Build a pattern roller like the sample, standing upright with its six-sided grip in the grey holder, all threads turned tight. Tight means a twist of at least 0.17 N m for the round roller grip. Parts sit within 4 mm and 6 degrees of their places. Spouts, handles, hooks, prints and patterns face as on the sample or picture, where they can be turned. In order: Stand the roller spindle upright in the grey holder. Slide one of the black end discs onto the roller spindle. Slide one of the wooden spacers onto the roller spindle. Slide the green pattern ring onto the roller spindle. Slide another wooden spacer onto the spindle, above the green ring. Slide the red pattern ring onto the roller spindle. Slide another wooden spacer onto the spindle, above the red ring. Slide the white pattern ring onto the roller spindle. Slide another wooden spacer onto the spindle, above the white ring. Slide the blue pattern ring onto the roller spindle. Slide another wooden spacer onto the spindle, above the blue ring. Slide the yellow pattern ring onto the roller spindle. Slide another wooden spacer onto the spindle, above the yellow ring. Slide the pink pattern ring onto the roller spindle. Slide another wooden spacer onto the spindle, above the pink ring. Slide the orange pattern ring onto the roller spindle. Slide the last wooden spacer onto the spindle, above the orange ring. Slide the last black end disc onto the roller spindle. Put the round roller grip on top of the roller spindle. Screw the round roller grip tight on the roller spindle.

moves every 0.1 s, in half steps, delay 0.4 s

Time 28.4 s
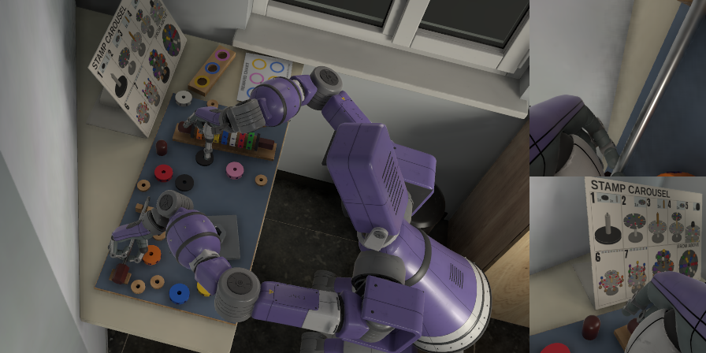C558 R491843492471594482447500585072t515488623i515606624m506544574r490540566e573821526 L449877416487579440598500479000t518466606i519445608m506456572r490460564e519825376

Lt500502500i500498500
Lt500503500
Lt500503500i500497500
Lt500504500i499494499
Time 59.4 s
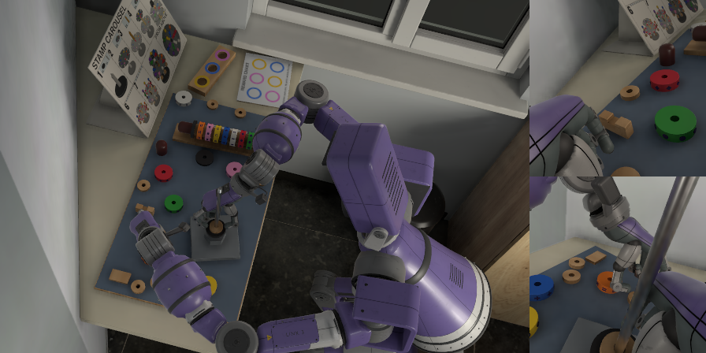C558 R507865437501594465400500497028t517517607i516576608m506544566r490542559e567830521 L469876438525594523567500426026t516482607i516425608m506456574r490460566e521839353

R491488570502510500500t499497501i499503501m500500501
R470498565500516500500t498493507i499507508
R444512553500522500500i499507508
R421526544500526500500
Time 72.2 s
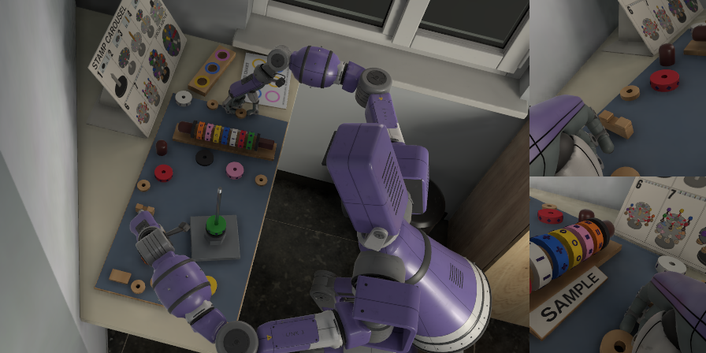C558 R523883546501594465400500496020t517521606i517569608m506543575r490540566e615834540 L469876439525594523567500426026t516482607i516425608m506456574r490460566e521839353

Rt501509498i502490497m500500497r500500497
R500498500t500505499i501494499m500500497r500500497
R500484498t500503499i501495499m500500497r500500497
R500466492m500500497r500500497
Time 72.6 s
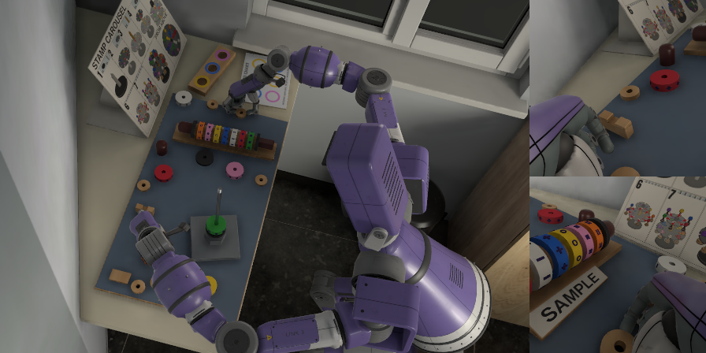C558 R523883546501594466400500496018t517523606i517569607m506543571r490540563e615834540 L469876438525594523567500426026t516482607i516425608m506456574r490460566e521839353

R495446468m500500497
R490434441m500500497r500501498e510478502
R487430419
R487432409t500504498i501494498m500501498r500501499
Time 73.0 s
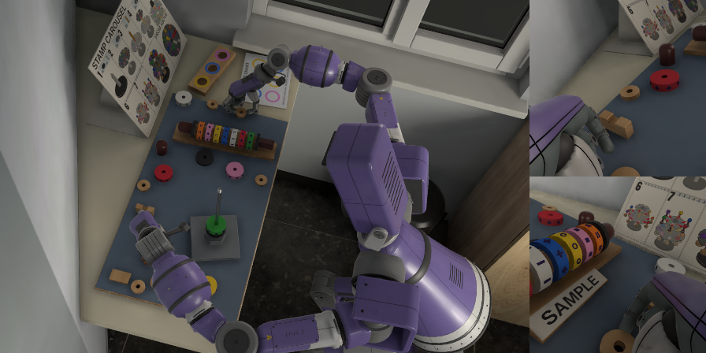C558 R523879545501594466400500496018t517523607i517569608m506544568r490540559e615833540 L469876439525594523567500426026t516482607i516425608m506456574r490460566e521839353

R487438407t500505498i501493497m500501498r500501499
R486436405t500506498i501492497
R486436405t500507497i501491496r500501499
R486436405t500508497i501490496
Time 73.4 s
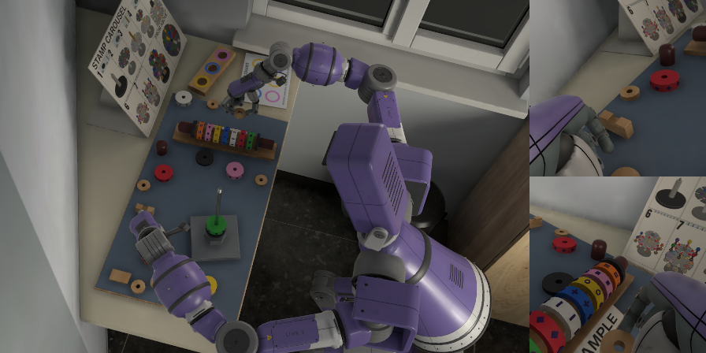C558 R520866531501594466400500496018t517523607i517569608m506544565r490541557e617830540 L469876438525594523567500426026t516482607i516425608m506456574r490460566e521839353

R486434405t500509497i502490496
R486436405
R485438407e448478493
R487438407e441470487
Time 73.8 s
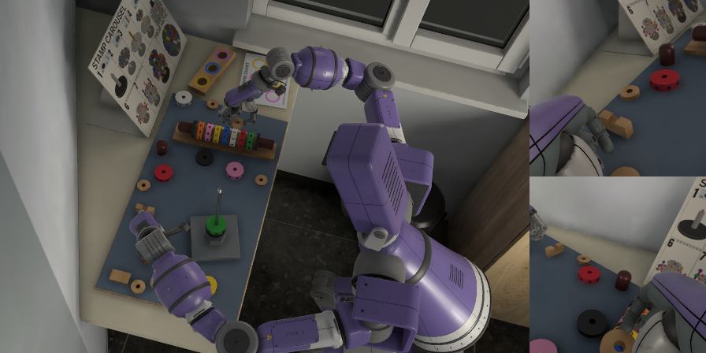C558 R518853511501594466400500496018t517523607i517569608m506545563r490543556e613828540 L469876439525594523567500426026t516482607i516425608m506456574r490460566e521839353

R486434405
R485436409
R485438407
R487438407
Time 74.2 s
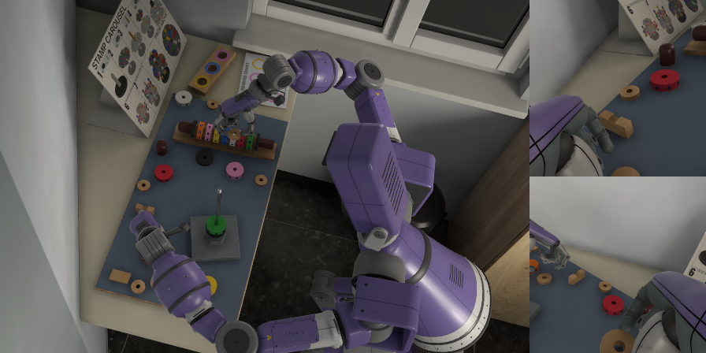C558 R515840492501594466400500496018t517523607i517569608m506545563r490543556e602824539 L469876439525594523567500426026t516482607i516425608m506456574r490460566e521839353

R487436407e434452463
R487438407
R485438407t501507497i501491496
R486444405t500504498i500494498m500501499r500501499
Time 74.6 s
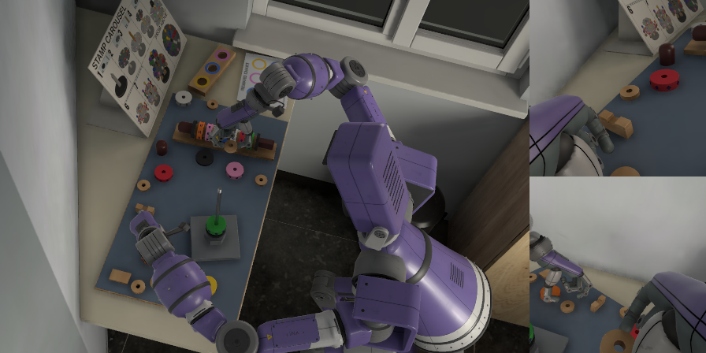C558 R512827473501594466400500496018t517523607i517569608m506545563r490543556e587817533 L469876439525594523567500426026t516482607i516425608m506456574r490460566e521839353

R486458405t500503498i500495498
R487476407m500500501e453460445
R489494428r500499501
R492502449t500503499
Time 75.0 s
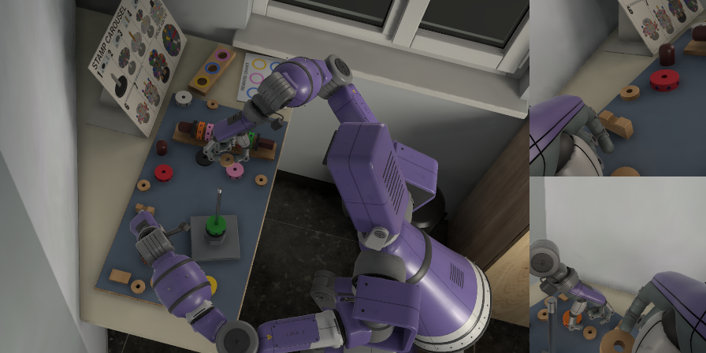C558 R510814453502594466400500496019t517523607i517569608m506545563r490543556e574807523 L469876438525594523567500426026t516482607i516425608m506456574r490460566e521839353

R495504476
hold
R500502500
hold
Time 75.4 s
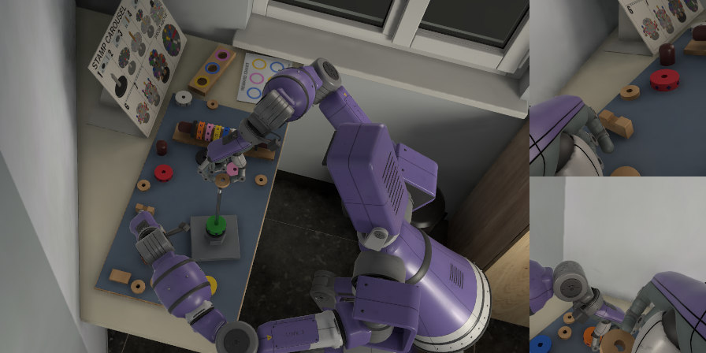C558 R508811438502594466400500496019t517523606i517569608m506545564r490543556e566801514 L469876438525594523567500426026t516482607i516425608m506456574r490460566e521839353

hold
R500504502
R500508502
R500510502
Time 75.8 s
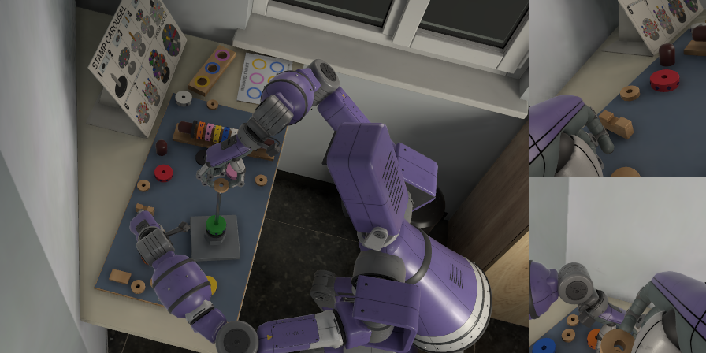C558 R507812437501594466400500496019t517523607i517569608m506545564r490543556e566801513 L469876439525594523567500426026t516482607i516425608m506456574r490460566e521839353

R500510502
R500512502
R500514500
R500512500
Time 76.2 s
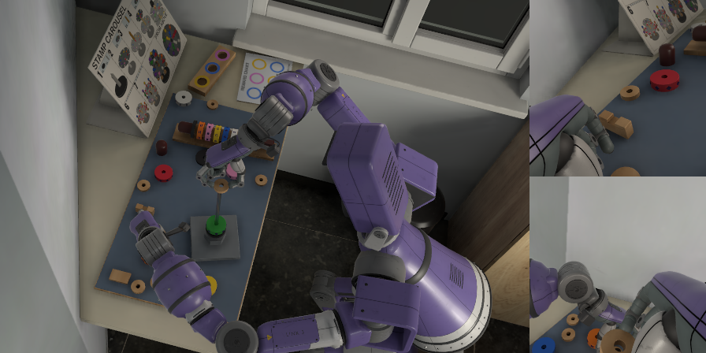C558 R507813437501594466400500496019t517523607i517569608m506545564r490543556e566802514 L469876439525594523567500426026t516482607i516425608m506456574r490460566e521839353

R500512500
R500512500
R500512500
R500512500
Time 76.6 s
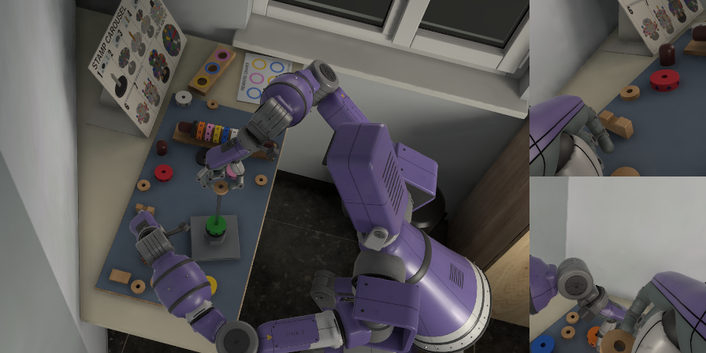C558 R507816437501594466400500496019t517523607i517569608m506545564r490543556e566803515 L469876438525594523567500426026t516482607i516425608m506456574r490460566e521839353

R500510500
R500506500
R500504500
hold
